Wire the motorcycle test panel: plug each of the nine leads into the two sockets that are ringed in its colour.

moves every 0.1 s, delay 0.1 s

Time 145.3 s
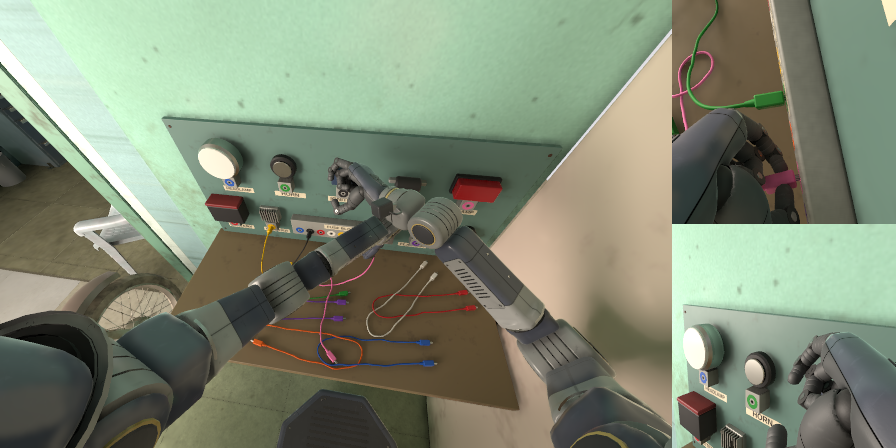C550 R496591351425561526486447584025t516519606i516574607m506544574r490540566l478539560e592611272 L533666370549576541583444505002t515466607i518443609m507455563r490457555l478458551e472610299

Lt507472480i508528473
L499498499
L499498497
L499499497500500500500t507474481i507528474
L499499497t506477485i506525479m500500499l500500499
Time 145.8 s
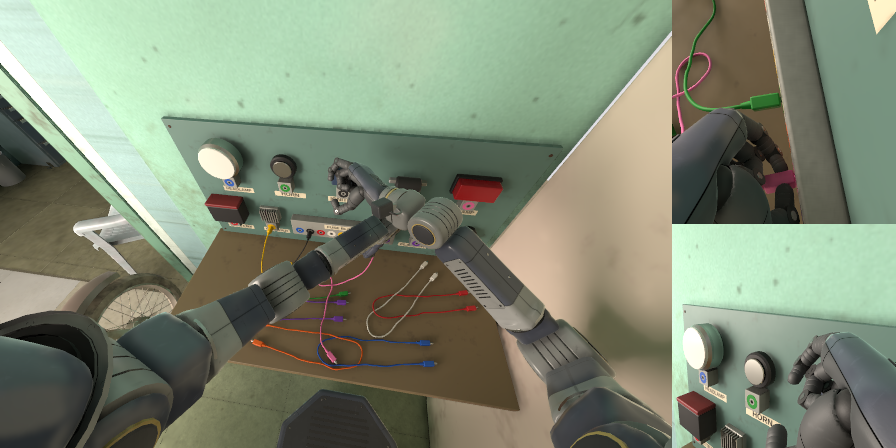C550 R496591351425561526486447584025t516519606i516574607m506544574r490540566l478539560e592611272 L533666370550576542582444505002t515466607i518443609m507455563r490457556l478458551e472610299

Lt505481488i505522482m500499498r499499498l500499498
Lt504486491i504518486
R499498498 Lt503488493i503515489r500500499l500500499
R500494499501500500500 Lt501496498i501506497m500501501r500500501l500501501
R501487500502501500500 Lt500501500i500499500
R502477501503501500500 L498499496t500502500i500498500r500500501e497499502
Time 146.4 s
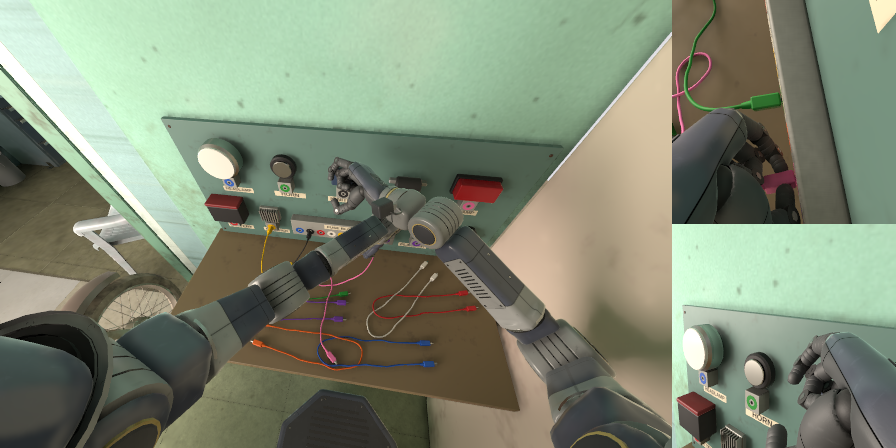C550 R496590351425560526486447583025t516519606i516574607m506544574r490540566l478539560e592611272 L533666370550576542582444505003t516466607i519443609m507454561r490456554l478457549e472610299

R502468503504501501500 L497498493t500504500i500496500
R503461505505502501500 L494497489t500505501i500496500
R505461505505504501500 L491495485t500510500i499488499m500501505r500500503l501500501
R511472503502508500500 L488492480500501500500t500512501i498485499m500502507r500501505l501501504
R516487500499512500500 L486488476501504500500t500508500i498489499m500502508r500503507l501502507
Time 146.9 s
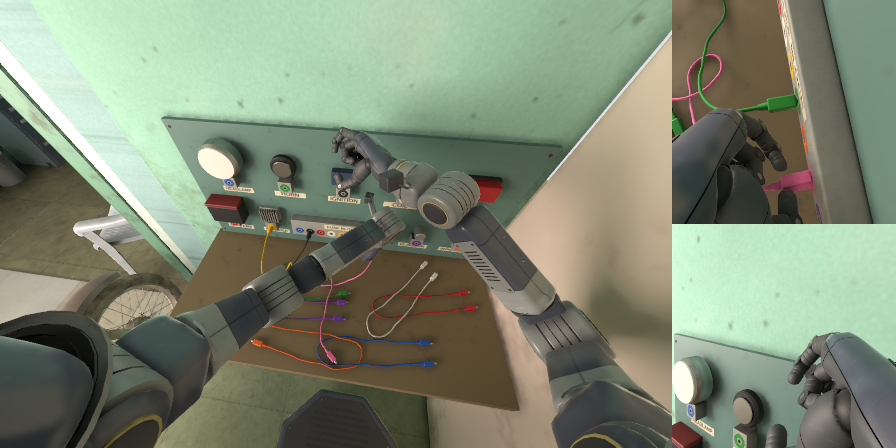C550 R498573354425557534490440580025t516519606i516574607m506544574r490540566l478539560e592605279 L531665366550576542582444505012t516473608i518437609m507455563r490457556l478458550e468613298

R524506498497517499500e494515489 L483485474502510501500t500503499m500500507r500502504l500502504
R529522496495520498500e492524481 L480483474503515501500i499499499m500499505r500500502
R530532495493522498500e487528476 L477484477503520501500r500500502l500500502
R529538496493523498500e483528475 L473485480504524501500m500500502
R528540497492524498500e481526475 L470487483505527502500r500500502
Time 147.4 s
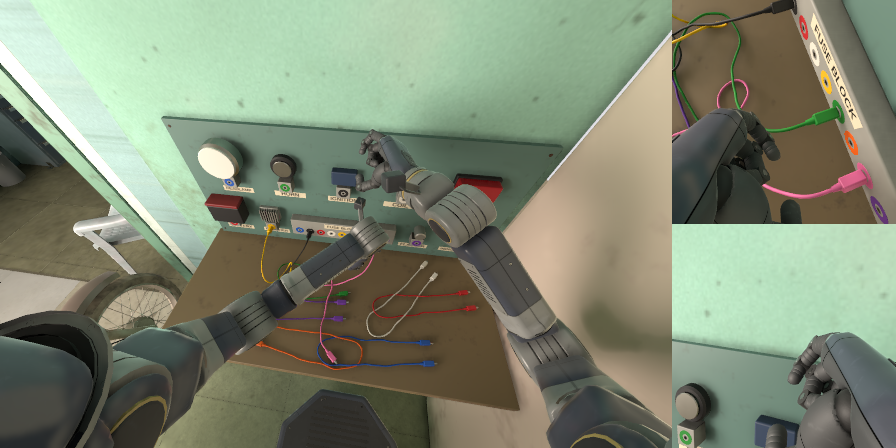C550 R513578354440562551515446583025t516519606i516574607m506544574r490540566l478539560e588614272 L521657353557576533582445485024t516480607i516426608m507456573r490458562l478460556e454623288

R527542498492524498500e480523477 L467489486505527502500r500500502l501500501
R526542497492523497500 L465490489505527502500l501500501
R526543497492523497500 L465491490505528502500
R526542498492524498500 L465492492505528502500r500501501l500501501e485506471
R525543498492524498500 L465493494505527502500e488504476
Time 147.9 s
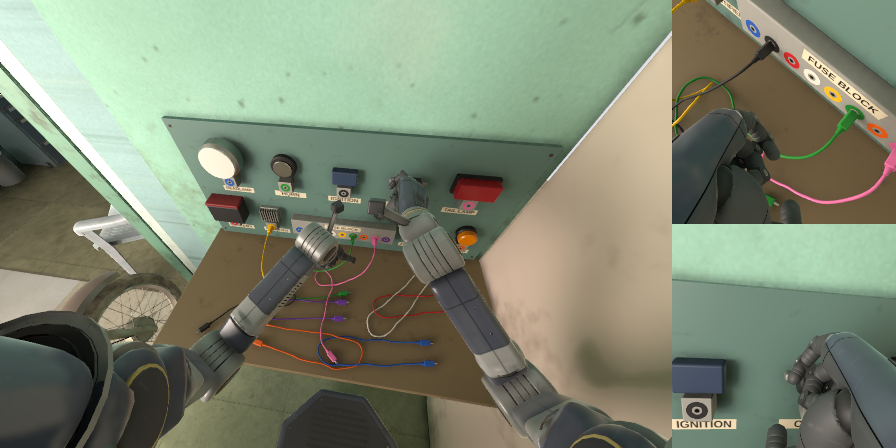C550 R529601354468571562549456575025t516519606i516574607m506544574r490540566l478539560e578626259 L504651345565575508565451442024t516480607i516426607m507457574r490459565l479460559e441631271

R525543498493524499500 L468494495504524502500
R525543499494524501500 L472496496503521501500
R525543499496524503500e493503497 L480497497503515501500
R525543499497524504500 L488498498502510501500
R525543499498525505500 L494499498501505501500
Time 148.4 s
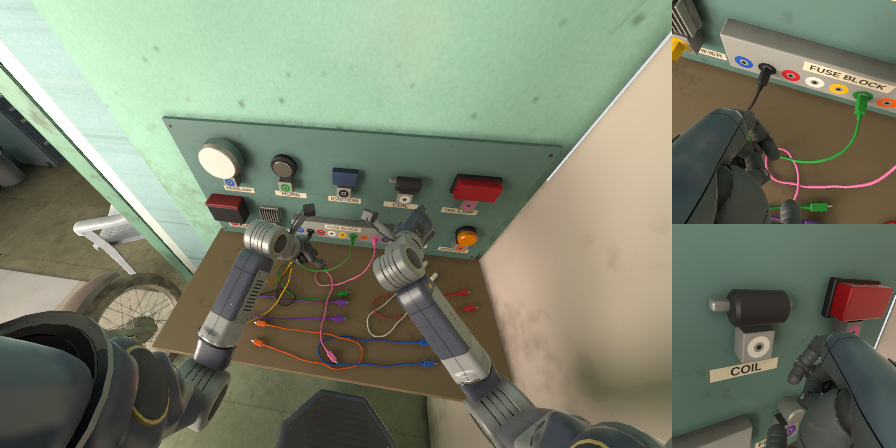C550 R544625353495579562579465551025t516519606i516574607m506544574r490540566l478539560e571630254 L489649342563577487537457418024t516480607i516426607m507457574r490460566l478461559e437632261

R524544499498525506500
R523544499499525506500
R523544500499525507500
R523544501499525507500
R523544502499525507500
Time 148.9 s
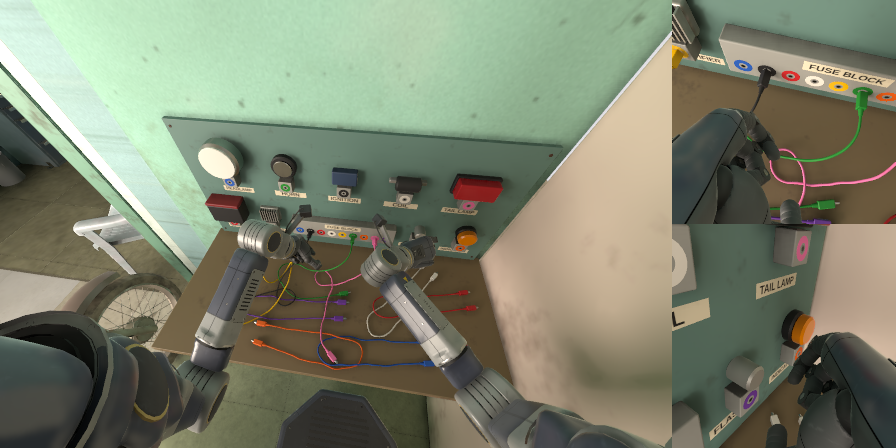C550 R558649353514581557597476510025t516519606i516574607m506544574r490540566l478539560e567629257 L487648342561578485533458416024t516480607i516426607m507457574r490460566l478461559e437632261

R521544502499525507500e494489528
R520544503499524507500
R518540503499522506500
R515534503499519505500
R510524502499513504500
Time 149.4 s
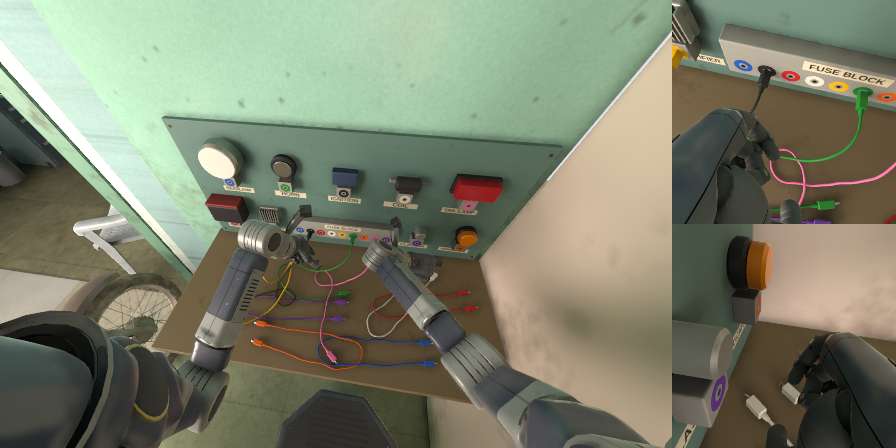C550 R570673355528584546593488466025t516519606i516574607m506544574r490540566l478539560e562624271 L487648342561578485533458416024t516480607i516426607m507457574r490460566l478461559e437632261

R506515501499508503500
R503507499499504501500
hold
R501499499500500500500
hold
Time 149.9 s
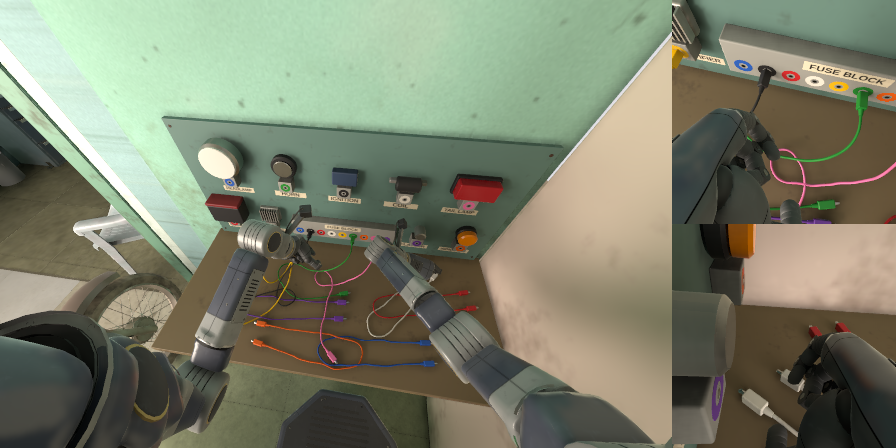C550 R573681356531586541588491453025t516519606i516574607m506544574r490540566l478539560e558620278 L487648341561578485533458416024t516480607i516426607m507457574r490460566l478461559e437632260

hold
hold
hold
L501500499
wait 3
R503503501t501505500i501495500
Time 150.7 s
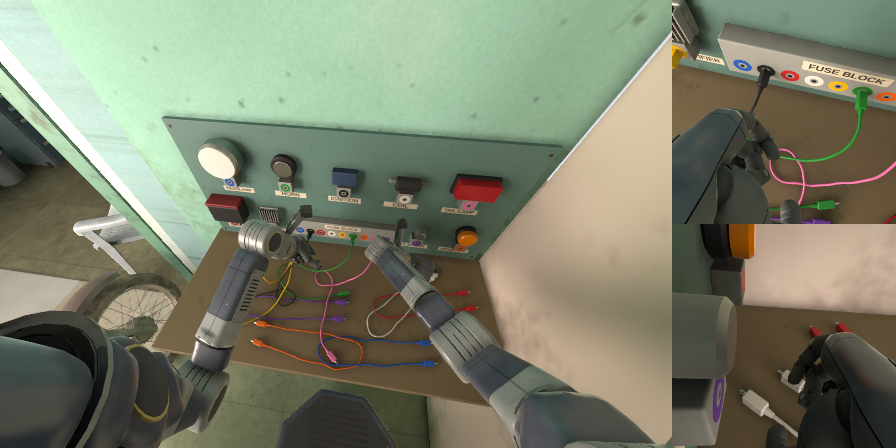C550 R573681356531586541588491453025t516519606i516574607m506544574r490540566l478539560e558620278 L487649342561578485533458416024t516480607i516426607m507457574r490460566l478461559e437632261

R507507504
R509510508501499501500i500495500
R510512509i500495500
R507513506500499500500i501495500
R504511502t500502500i501495500
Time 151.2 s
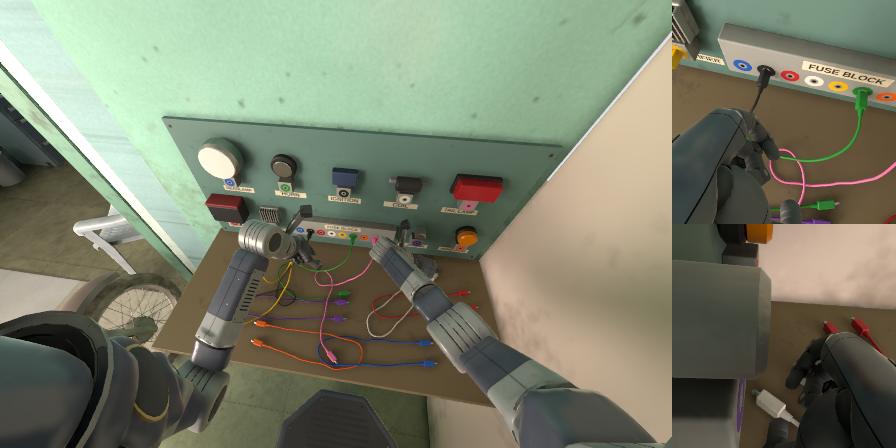C550 R577687360530586541588491454016t517524606i517567608m506544574r490540566l478539560e557617281 L487649342561578485533458416024t516480607i516426607m507457574r490460566l478461559e437632261

R501507499t500503500i501495500
R501504499t500504500i500495500
R500502499t500504500i500495500
Rt500504500i500495500
Rt500504500i501495500
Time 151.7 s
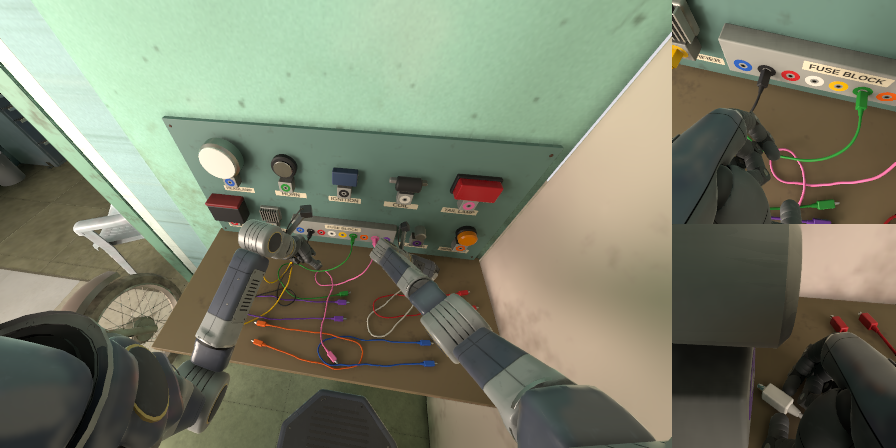C550 R577690361530586542589491454008t518528606i518560608m507544574r490540566l478539560e554614285 L487649342561578485533458416024t516480607i516426607m507457574r490460566l478461559e437632261

Rt500504500i501495500
Rt499501500i500499500
Rt501510496i502490494m500500498r500500499l500501499
Rt502521488i504481485m500500497r500500497l501500497
Rt503528481i506475478m500500497
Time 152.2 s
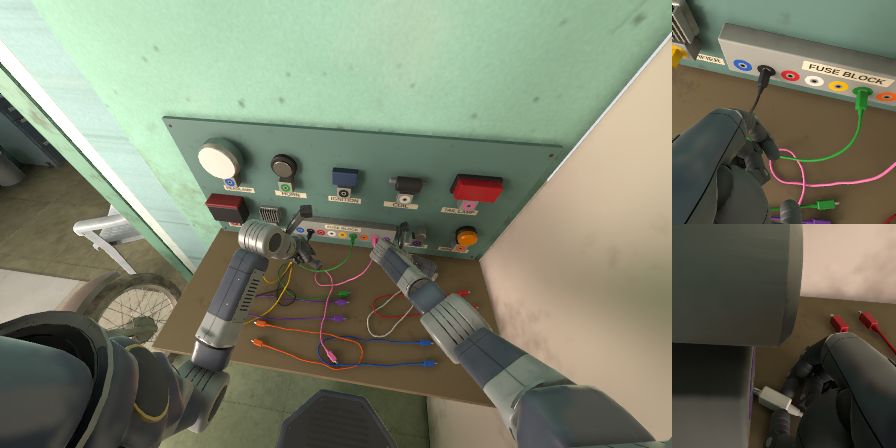C550 R577690361530586541589491454003t518532606i519556608m507544573r490540565l478539559e554614285 L487649342561578485533458416024t516480607i516426607m507457574r490460566l478461559e437632261

Rm500500497r500500497l501501497
Rt504529480i506472477m500500497r500500497l501501497
Ri507472476m500500497
Rt504528479m500500497r500500497l500500498
hold
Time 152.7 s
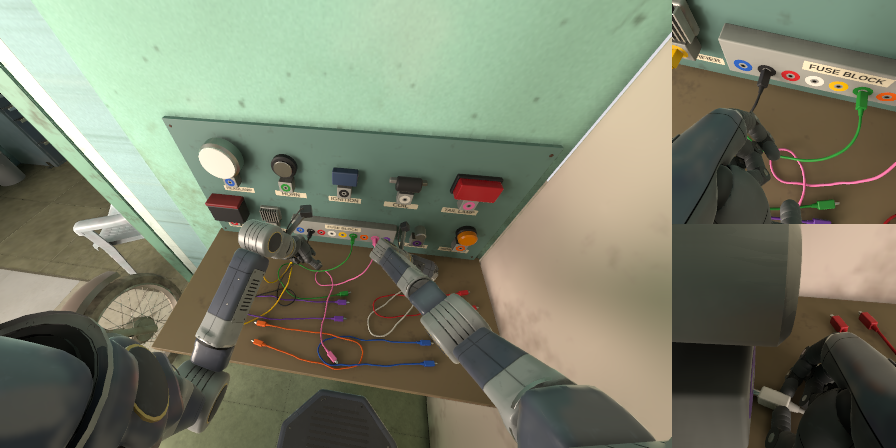C550 R577690361530586542589491454001t518534607i519557609m507544569r490540561l479540555e554614285 L487649342561578485533458416024t516480607i516426607m507457574r490460566l478461559e437632261

R502499497i507471475m500500497r500501497l500500498
R502497497
R501491496m500500497l500501498
R500486493500502500500t503524482i506474478m500500497r499501498l500501498
R500482483501504501500t503521486i506476482r500501497l500501498
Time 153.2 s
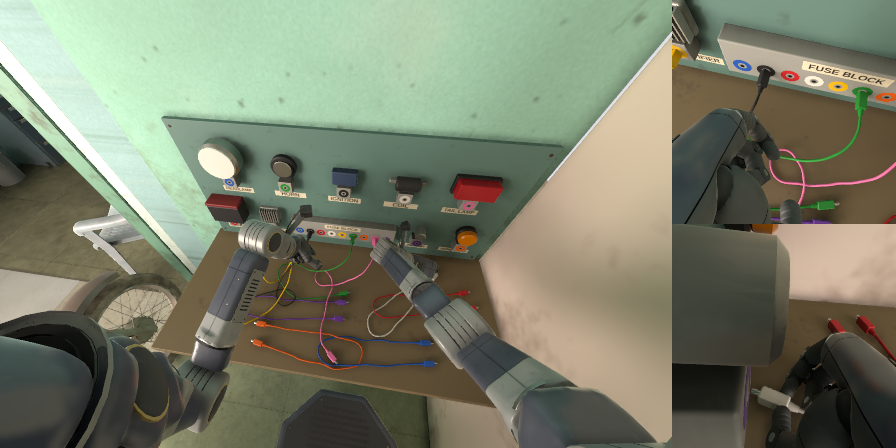C550 R577687359530586541588491454001t518534607i519558609m507544564r490541558l479540552e556616283 L487649341561578485533458416024t516480607i516426607m507457574r490460566l478461559e437632260

R500481473501506501500t502517489i504480486m500501497l500501498
R501483462501510501500t502514491i504482488r500501499
R501485455501512501500t502517488i505480485m500501499r499502500
R502486450502513501500t502520486i505477482
R503487449502513501500t503523484i506475480m500500501e505515465
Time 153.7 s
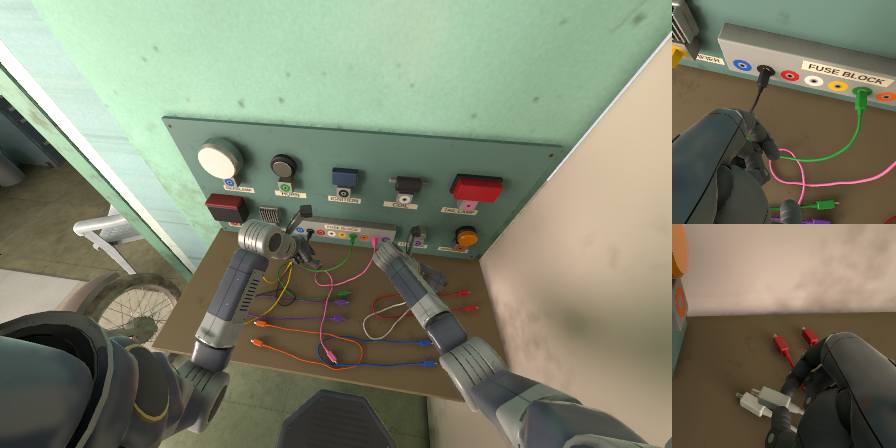C550 R578678342534586538580494440002t518534607i518557609m507545561r490543555l478542550e562625268 L487649341561578485533458416024t516480607i516426607m507457574r490460566l478461559e437632261

R503490448501514501500t504526481i507473477l500500501
R504493448501514501500t504528478i507472474
R504500450501514502500
R503508455501513502500t504528479
R503515464501511501500t504526480i507472475
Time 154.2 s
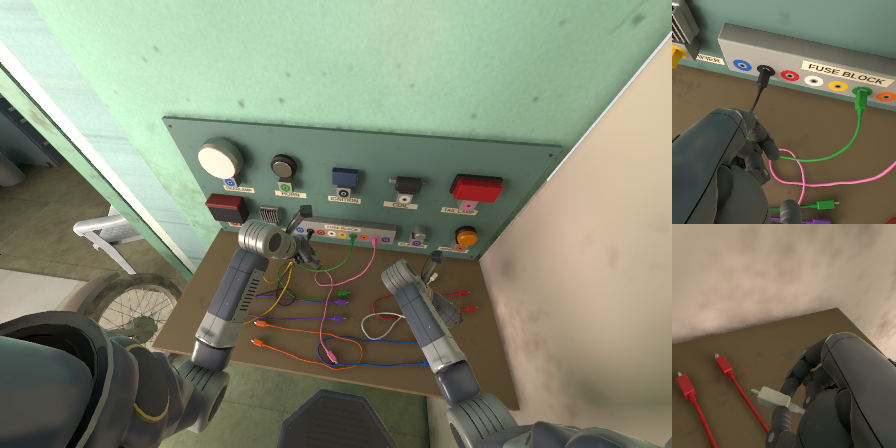C550 R580676314540587531563499422002t518534607i518558609m507545562r490543556l478542551e562633248 L487649342561578485533458416024t516480607i516426607m507457574r490460566l478461559e437632261

R502520474501509500500t503522484i506475480m500501499r500501499l500501499
R501521485501506500500t502519487i505478483m500501498r500501498l500501498
R501520493500503500500t502514491i504482487
R500517497t501513492i503483489m499500500l501500500
R500512499500501500500m500500501r500500501
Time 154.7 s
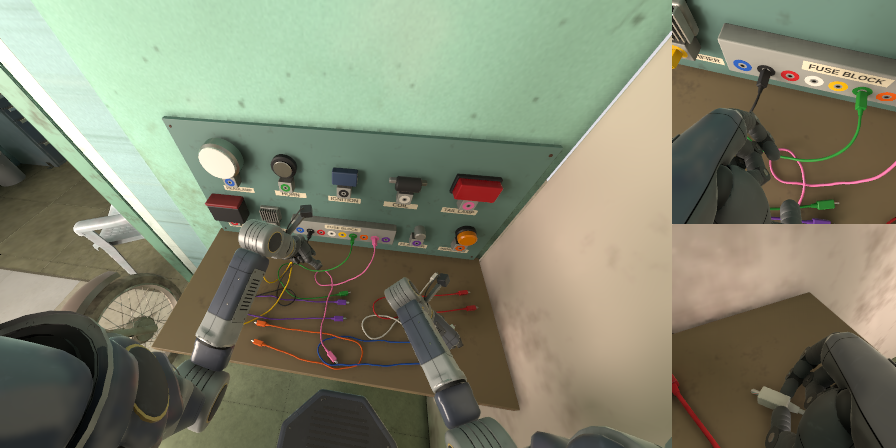C550 R581686304543586527553500415002t518534607i518557609m507546560r490544554l477543549e559634240 L487649342561578485533458416024t516480607i516426607m507457574r490460566l478461559e437632261

R500507499
R500504499
R499502499
hold
hold
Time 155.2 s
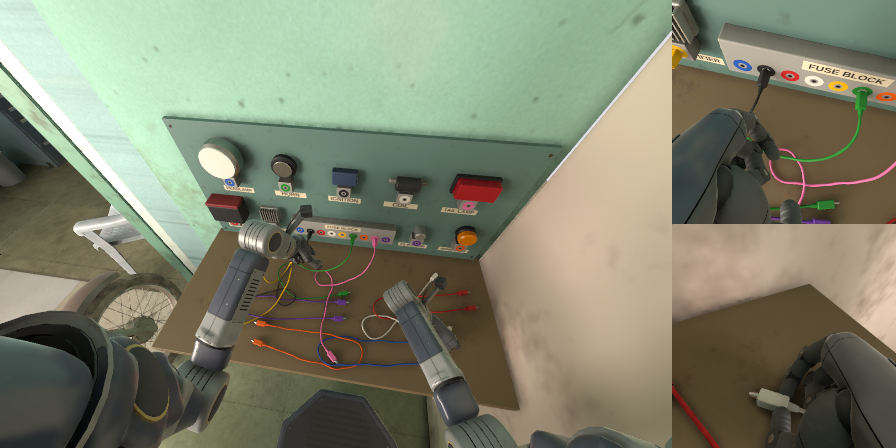C550 R581690304543586526552500415002t518534607i520557609m507546561r490544555l478543550e559634241 L487649342561578485533458416024t516480607i516426607m507457574r490460566l478461559e437632261

hold
Rt501507497i501491495
Rt501500500i500499500
Rt500498500i500501500
Rt500497500i500503500
Rt500496500i500504500
Rt499493500i499510499m500499503r500499502l500499502
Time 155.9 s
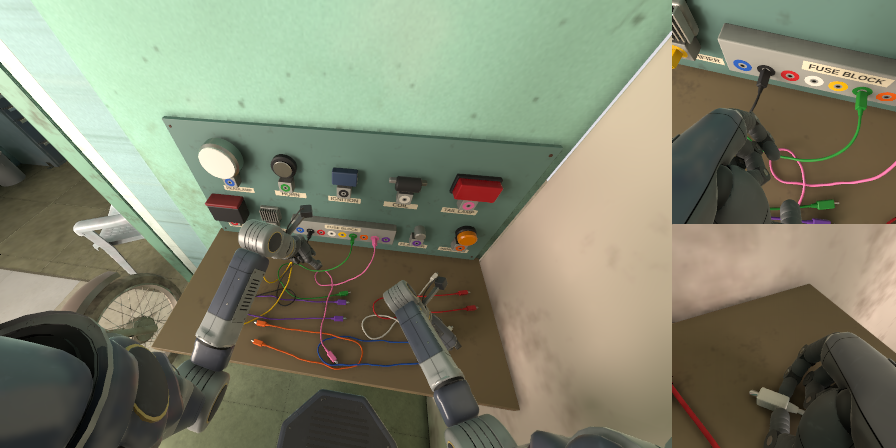C550 R581689304543586526552500415005t518532607i520558609m507546561r490544555l478543550e559634241 L487649342561578485533458416024t516480607i516426607m507457574r490460566l478461559e437632261

Rt498487501i497516499m500499506r500497504l500499503
Rt498490501m500497508r500498504l501497506
Rt499495499i498507499m500498508r500498506l501498506
Rm500500506r500500504l500499504
Rm500501504r500500503l500500503
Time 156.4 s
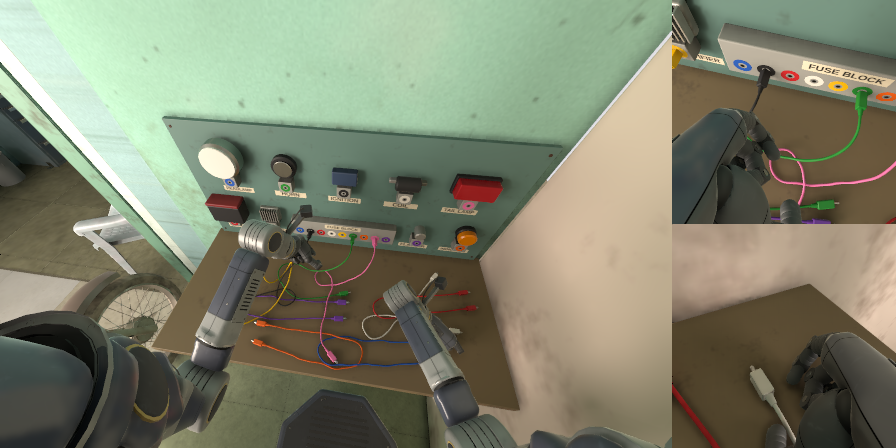C550 R581689304543586526552500415025t516519608i517575608m507543570r490541560l478540555e559634241 L487649342561578485533458416024t516480607i516426607m507457574r490460566l478461559e437632261

Rr500500502
Rm500500502r500500502
Rr500500502l501500501
R500497499r500500502
R501494499
R500491499r500499501l500499501
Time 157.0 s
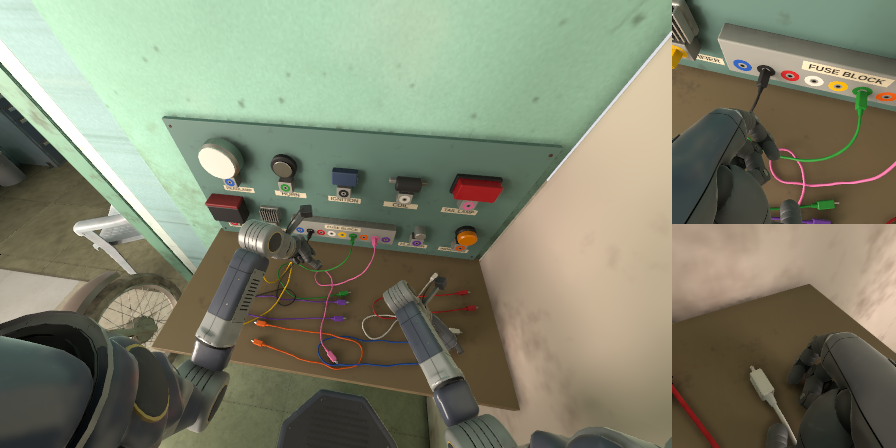C550 R581689304543586526552500415024t516520606i517574608m507544574r490541565l479540559e559634241 L487649342561578485533458416024t516480607i516426607m507457574r490460566l478461559e437632261

R498490498
R494488495
R490487493
R489488492
R490491493
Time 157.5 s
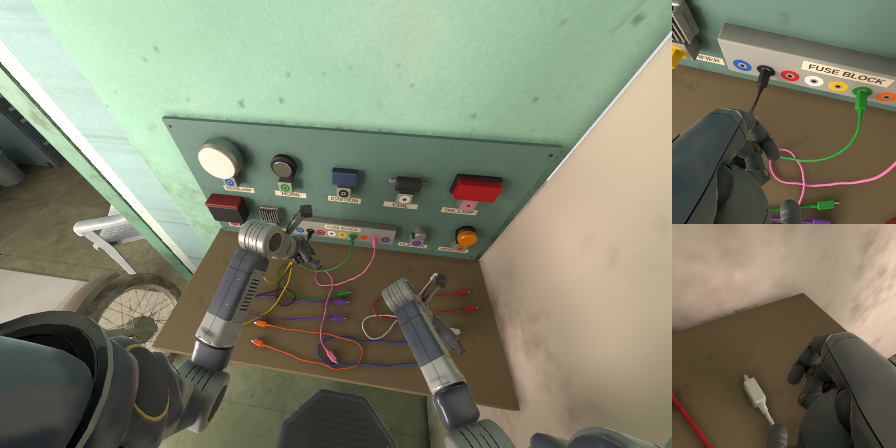C550 R578683303543586526552500415024t516520606i517574608m507544574r490540566l478539560e559634239 L487649342561578485533458416024t516480607i516426607m507457574r490460566l478461559e437632261

R494494495
hold
hold
hold
hold
R498499502500498503500
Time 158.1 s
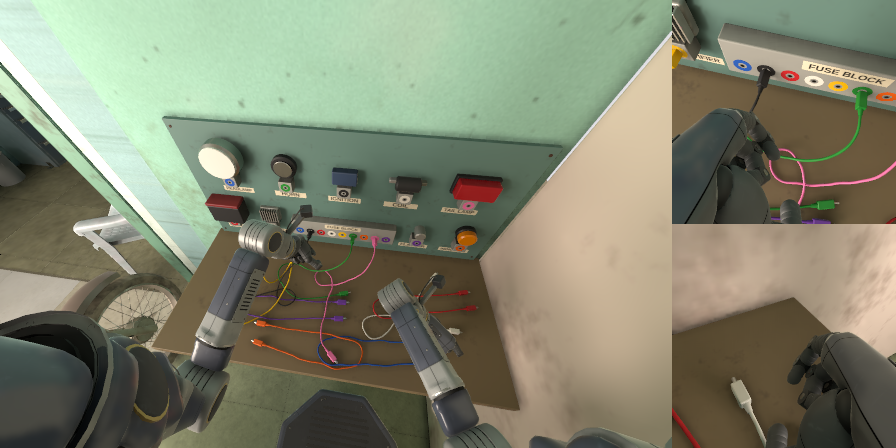C550 R576681301543586526552500415024t516520606i517574608m507544574r490540566l478539560e558634238 L487649342561578485533458416024t516480607i516426607m507457574r490460566l478461559e437632261

R495497506500495506500
R491495511500491509500
R487493516501487512500 L500499499
R483491520501483516500
R480489522501480517500
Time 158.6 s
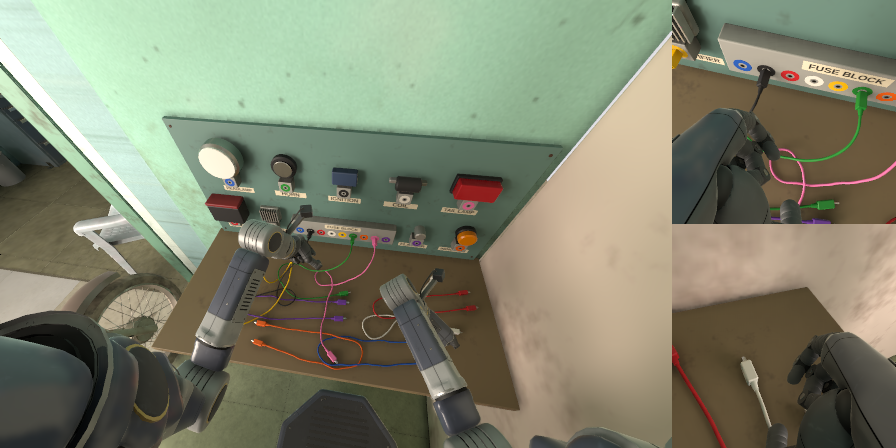C550 R571679306527591531563508422024t516520606i517574608m507544574r490540566l478539560e558634238 L487649342561578485533458416024t516480607i516426607m507457574r490460566l478461559e437632261

R479486521501479516500
R478485519502478515500
R478484516502476514500
R478483513502475513500
R478482509503475512500
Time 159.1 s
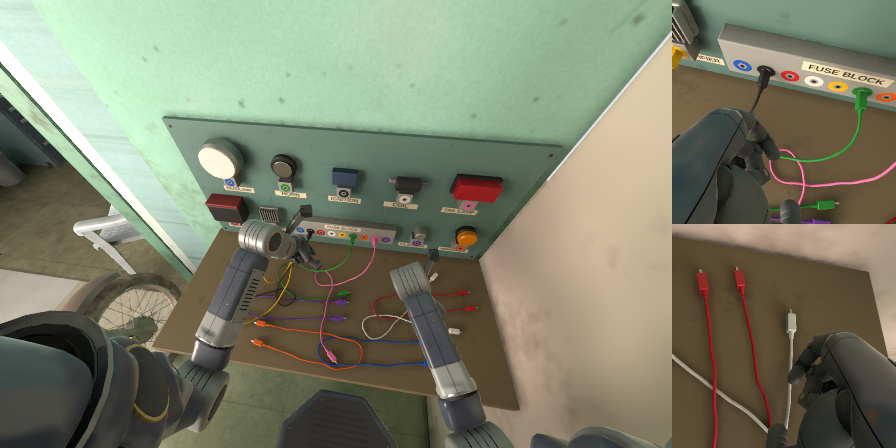C550 R558672318486592535583531453024t516520606i517574608m507544574r490540566l478539560e559634239 L487649342561578485533458416024t516480607i516426607m507457574r490460566l478461559e437632261

R478482506503476511500
R480484503503478509500
R483487501503481507500
R487490499502486505500
R492493499501491503500
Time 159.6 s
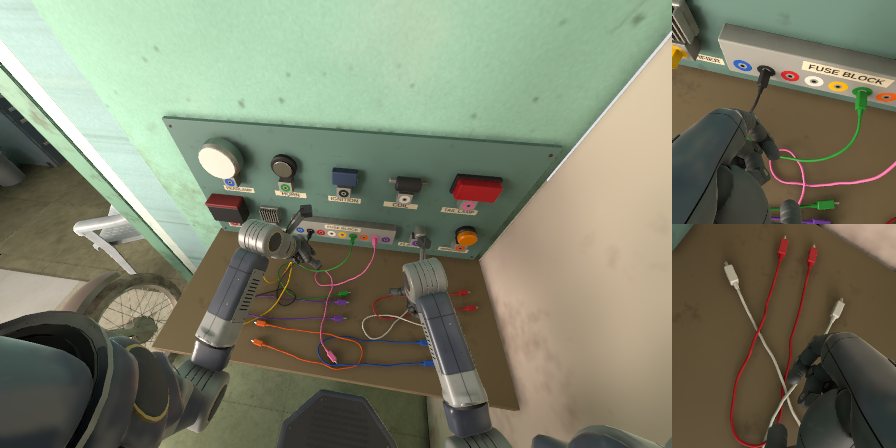C550 R546663321456585527587548492024t516520606i517574608m507544574r490540566l478539560e558634237 L487649342561578485533458416024t516480607i516426607m507457574r490460566l478461559e437632261

R496497499
hold
hold
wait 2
B500500499
B498500492
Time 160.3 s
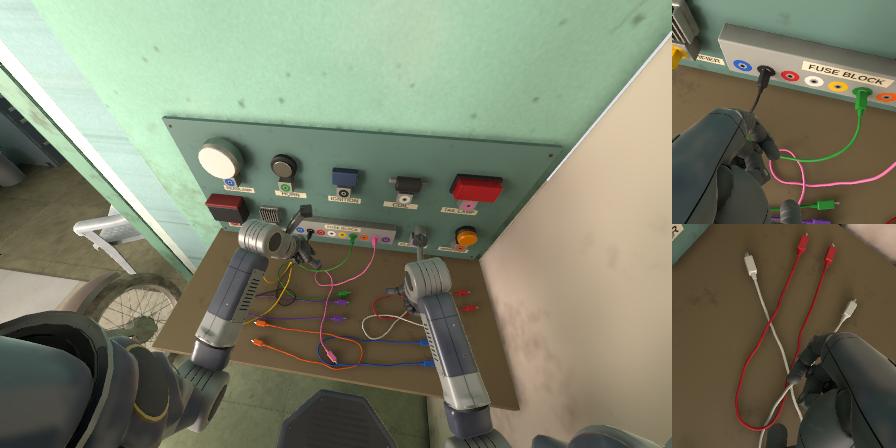C550 R543661321451584524586550499024t516520606i517574608m507544574r490540566l478539560e558634237 L487649342561578485533458416024t516480607i516426607m507457574r490460566l478461559e437632261

B496499480
B493499465
B490499452
B487499441
R501499498501499500500 B486499434
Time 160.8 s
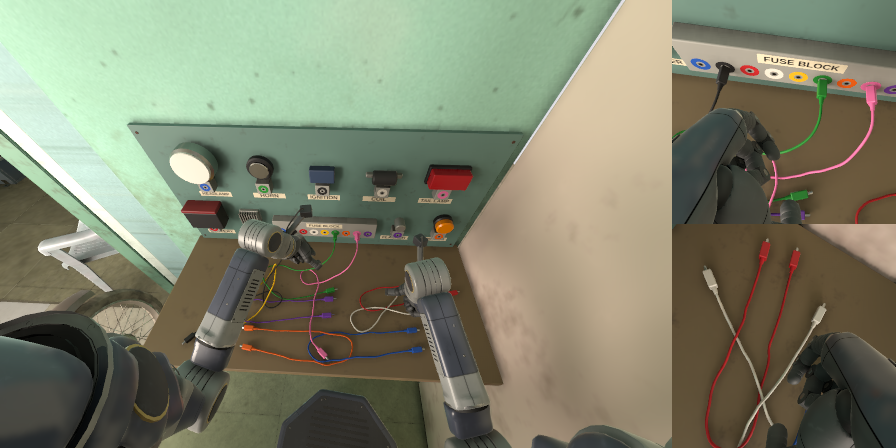C550 R543661320452584524586550499024t516520606i517574608m507544574r490540566l478539560e558634238 L487649341561578485533458416024t516480607i516426607m507457574r490460566l478461559e436632260

B485499429
B484499427
B485499429
B486499433
B488499441
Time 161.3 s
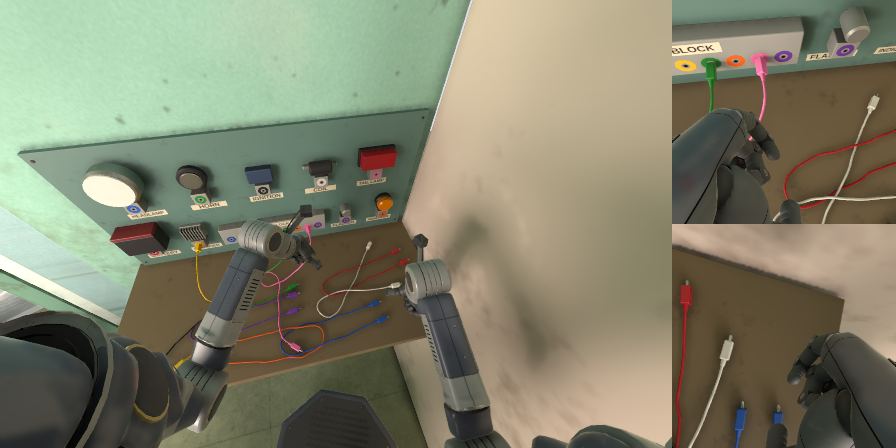C550 R543661321451584524586550500024t516520606i517574608m507544574r490540566l478539560e557634239 L487648342561578485533458416024t516480607i516426607m507457574r490460566l478461559e435632260

B490499451
B492499464
B495499477
hold
hold
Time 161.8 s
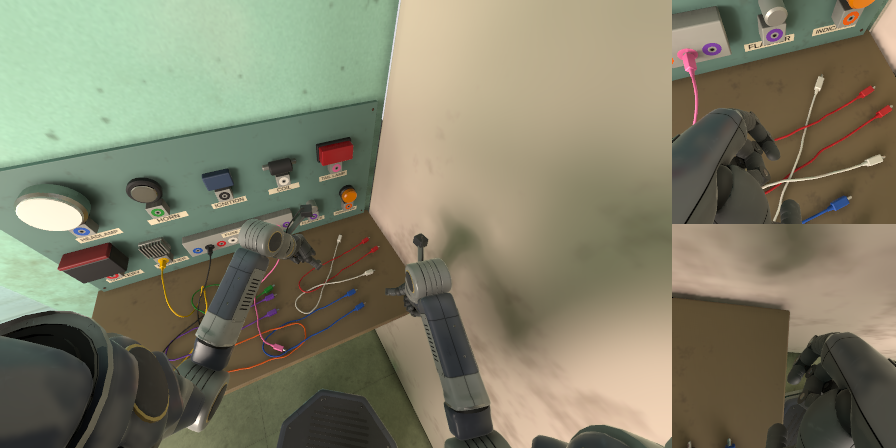C550 R543661321451584524586550500024t516520606i517574608m507544574r490540566l478539560e558634238 L487648342561578485533458416024t516480607i516426607m507457574r490460566l478461559e436632262

R499499500 L500500501 B500500500
R499495502502499500500 L503501503501500500500
R498488504504499500500 L508503507503500501500
R497479508506498500500 L514506514505500502500
R495471513509497501500 L519510522506500503500
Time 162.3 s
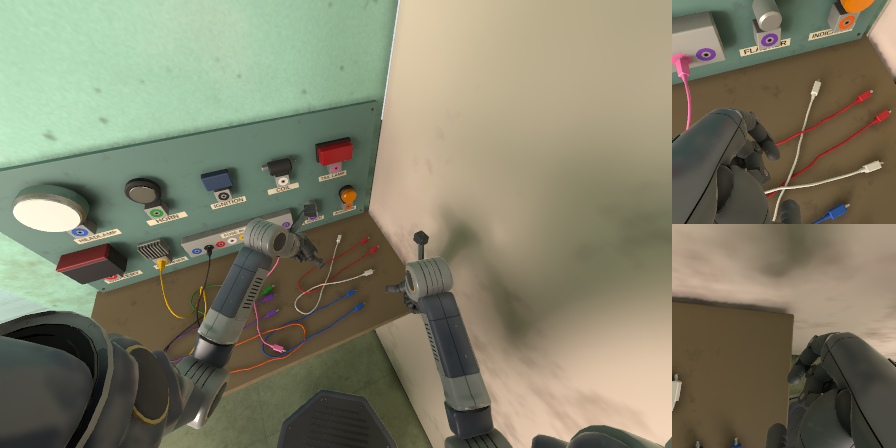C550 R543658323451583527587550503024t516520606i517574608m507544574r490540566l478539560e558634237 L489650345560579487534460415024t516480607i516426607m507457574r490460566l478461559e436632263

R493464517512496501500 L524513529508499503500
R492459519513495500500 L528516533509499503500
R492456518514494500500 L529518534510499504500
R492454515514494501500 L528520533511499504500
R491453512514494500500 L528522531511499504500
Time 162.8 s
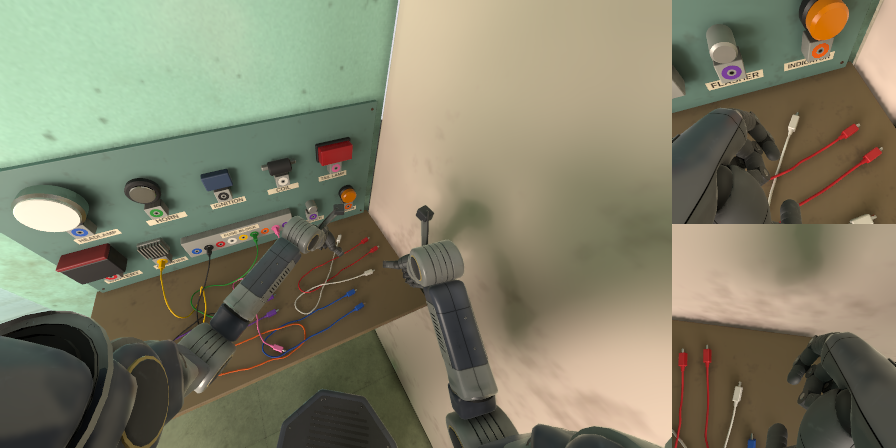C550 R539637332447575540585548522024t516520606i517574608m507544574r490540566l478539560e561633245 L503659362555584500537476410024t516480607i516426607m507457574r490460566l478461559e437628275

R490453510514493500500 L527524530510499503500e512488528
R489453507515492500500 L526527529510499503500
R488453504515492499500 L524529527510499504500
R487453500515492498500e507493520 L521529521509499504500
R487454497514491499500 L516526516508499503500
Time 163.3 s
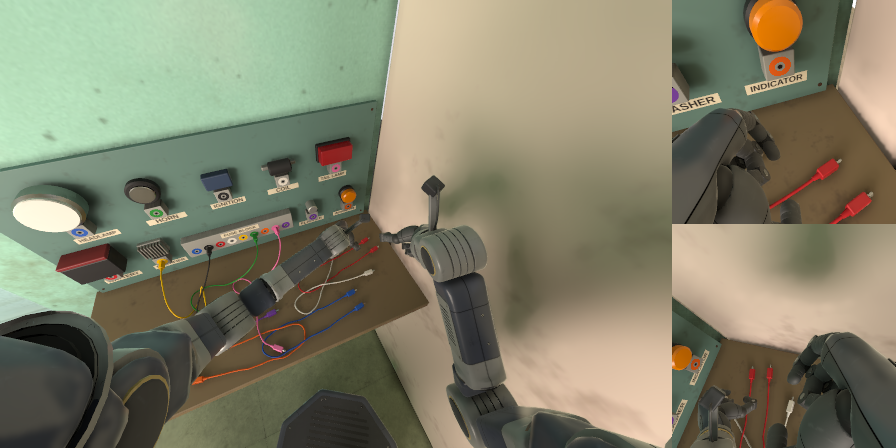C550 R532610337442563551581538545024t516520606i517574608m507544574r490540566l478539560e563630256 L517674379549586515538495408024t516480607i516426607m507457574r490460566l478461559e445622289

R488458495513492499500 L511520511506499502500
R489465494512493498500 L506512506504500501500
R491475494509494498500 L502506501
R493484495505496499500
R496492497
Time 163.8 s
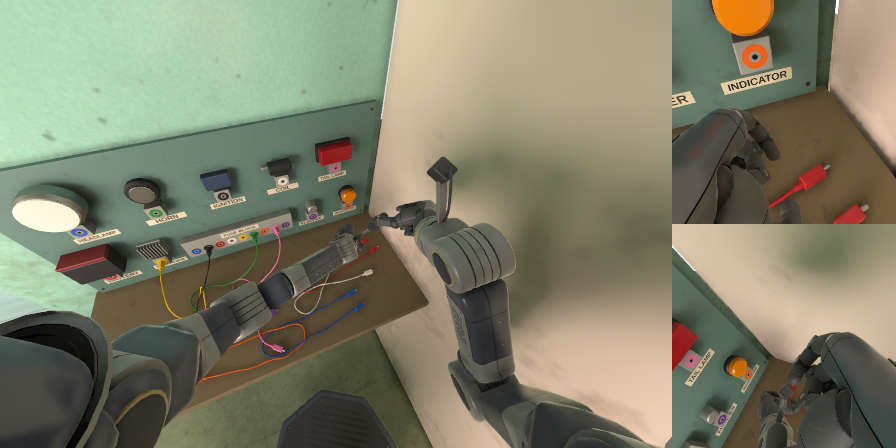C550 R527592335437554555575524562024t516520606i517574608m507544574r490540566l478539560e565627264 L521682383546586522539503408024t516480607i516426607m507457574r490460566l478461559e453619293

hold
hold
hold
hold
R500500499501500500500
L499499499
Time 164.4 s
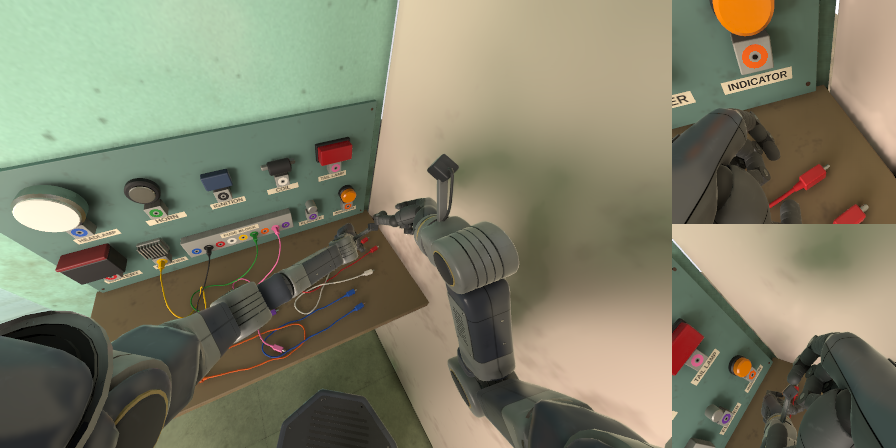C550 R526591335436554555574524562024t516520606i517574608m507544574r490540566l478539560e565626266 L521681383546586522539503408024t516480607i516426607m507457574r490460566l478461559e453620293

hold
hold
L503502502t501497500i501504500
L507506505501500500500t501496500i501505500
L510510507
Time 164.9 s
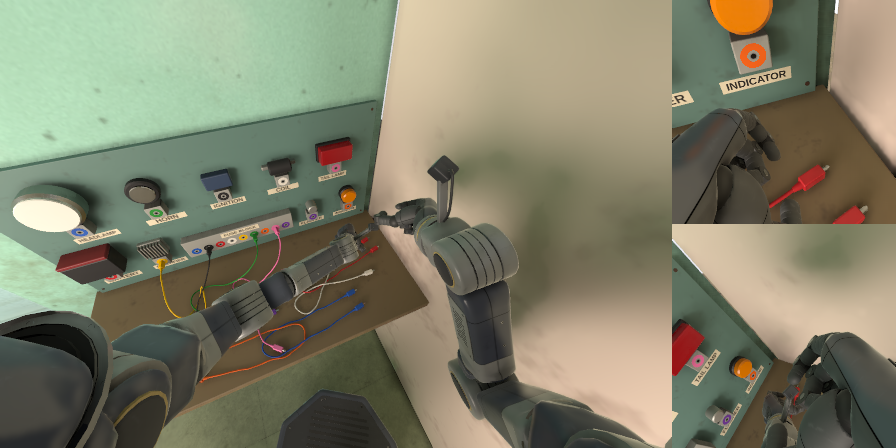C550 R526591335436553556574523563024t516520606i517574608m507544574r490540566l478539560e565626265 L522682384547586522539503408022t516479607i517427607m507457574r490460566l478461559e454619294

L511513507t500496500i500505501
L508512505t500497500i500505501
R499499498 L504510502i500505500
L501507500t501498500i501506500
L499504499t501497500i501506500
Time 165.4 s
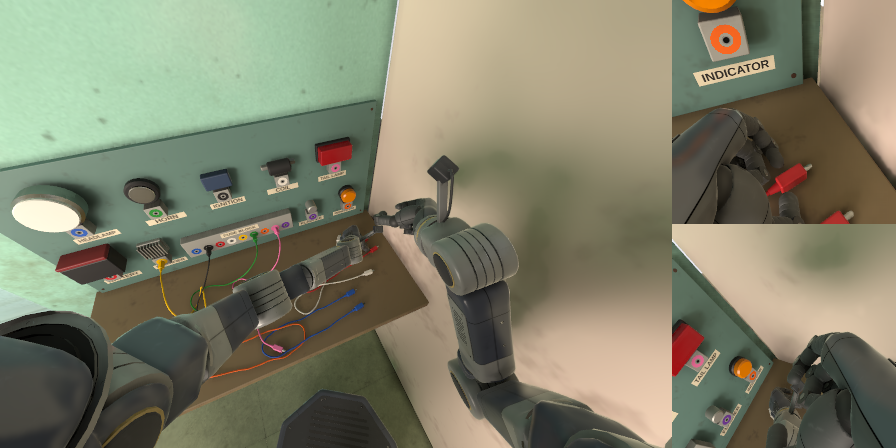C550 R526591335436553556574524563024t516520606i517574608m507544574r490540566l478539560e565626265 L526689387546586523539503408013t517474607i517435608m507457574r490460566l478461559e464614298

Lt501497500i501505500
L499500498t500496500i501506500
Lt500496500i501505500
Lt499496500i500505500
L499500499t500500499i500501499
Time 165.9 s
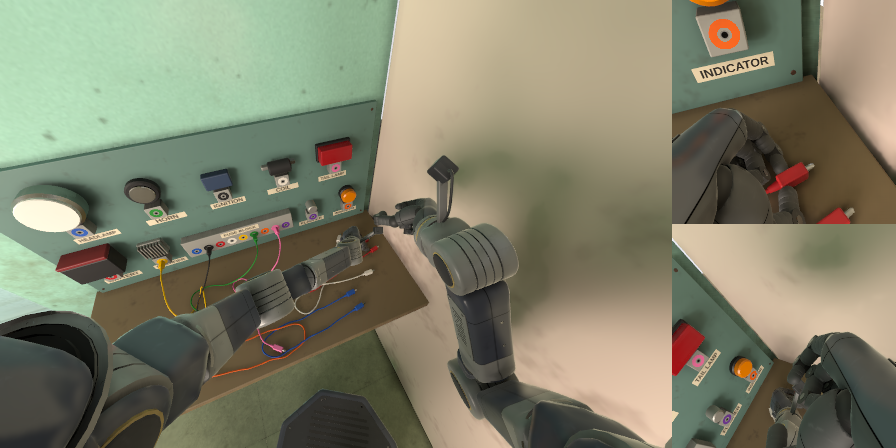C550 R526591335436553556574523563024t516520606i517574608m507544574r490540566l478539560e565626265 L526690387546586523539503408004t518469607i519443609m507457574r490460566l478461559e465614298

Lt501489494i502511492m500500498r500500499l501500499
Lt503478487i505520484m500500497r500500497l501500497
Lt503471481i506525478m500500497
Lt503475484i506524481m500500497r500500497
Lt502477485i505523483m500500497r500500497l501499497
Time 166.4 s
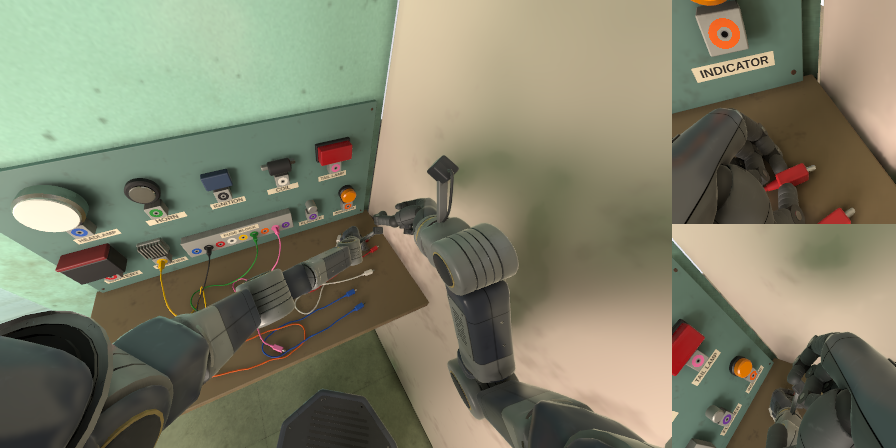C550 R526591335436553556574523563024t516520606i517574608m507544574r490540566l478539560e565626265 L526690387546586523539503408002t519467606i519443608m507456571r490460563l479461557e465614298

Lt501481488i504520486m500500497
Lt501483489i504520486m500500497r500500497
Lt501480486i505522483m500500497r500500497l500500498
Lt502477484i506525480m500500497l500500498
Lt502475482i506527478m500500497r500499497l500500498
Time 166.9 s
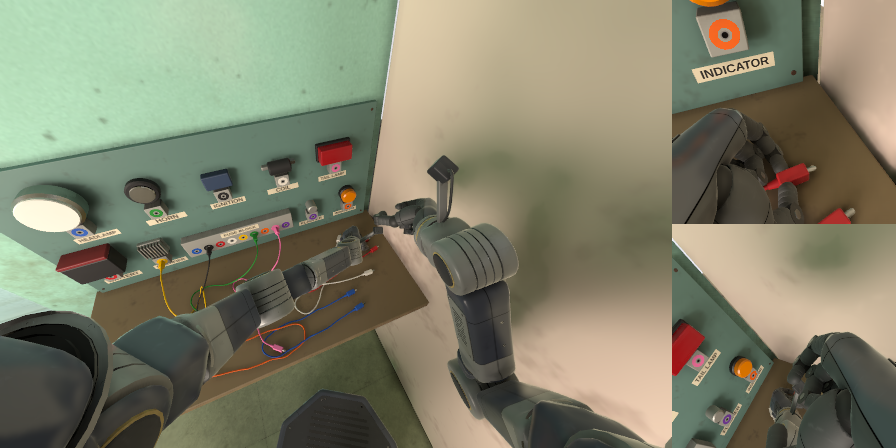C550 R526591335436553556574523563024t516520606i517574608m507544574r490540566l478539560e565626265 L526690388546586523539503408001t519466607i519443609m507456567r490460559l479460553e465614298

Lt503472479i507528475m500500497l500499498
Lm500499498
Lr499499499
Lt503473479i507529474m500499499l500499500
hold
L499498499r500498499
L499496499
